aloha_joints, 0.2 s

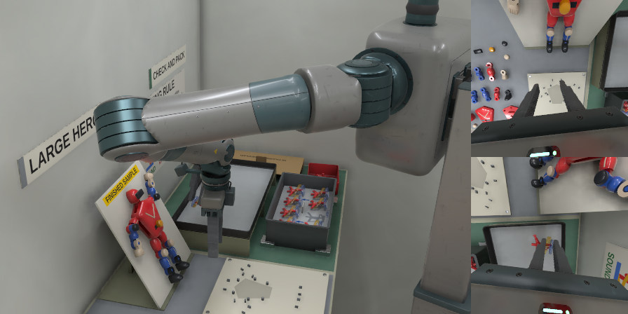R joints 52 6 -70 90 -137 94 -30, 588 86 143, 18 10 -98, 96 19 20, 19. L joints 86 52 -124 133 -119 66 -63, 394 259 151, 0 0 -100, 47 -89 0, 54. Torso joints 886. Base. Camera -278 1175 907, 51 -75 -41, -82 -57 2
[1.500, 0.901, -2.162, 2.330, -2.084, 1.153, -1.103, 0.42, 0.904, 0.100, -1.214, 1.571, -2.399, 1.638, -0.518, 0.15, 0.886, 0.000, 0.000, 0.000]

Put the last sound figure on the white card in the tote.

[1.501, 0.901, -2.162, 2.329, -2.083, 1.152, -1.104, 0.42, 0.863, 0.169, -1.166, 1.719, -2.351, 1.774, -0.017, 0.11, 0.886, 0.000, 0.000, 0.000]
